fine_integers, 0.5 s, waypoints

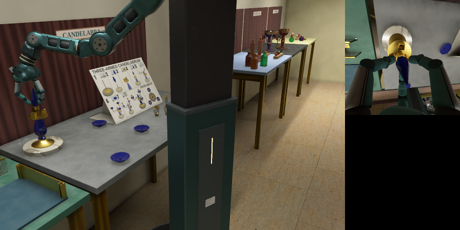R 427 443 224, 6 -12 -99, -5 -99 11, 35, tips 0 -26 152, 22 13 152, -23 13 152. Base. Camera -878 635 587, 78 -52 -35, -56 -83 -2
42665,44255,22442,30243,-730,973,3515,0,-2633,15181,2172,1254,15169,-2269,1310,15176,0,0,0

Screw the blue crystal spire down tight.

42618,44394,22553,25035,14826,2206,3876,0,-2783,15282,2419,1381,15274,-2369,1410,15276,-13,0,-5
